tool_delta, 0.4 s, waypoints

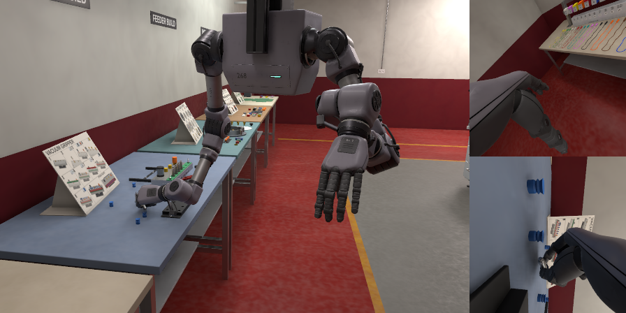R -372 592 1528, -35 57 74, -94 -20 -29, 0, tips 15 35 124, 21 57 126, 5 43 68, -12 41 60, -27 39 55. L 199 279 738, 0 100 0, 50 0 87, 96, tips 15 12 123, 26 -105 124, 5 -106 125, -16 -106 122, -40 -102 103. Base. Camera 615, 0 24 97, 100 -1 0

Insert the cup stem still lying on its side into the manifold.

R457460419500500500499t501506498i499494498m500501498r500500499l500500500 L500500500i500500500m500500500 B500500500
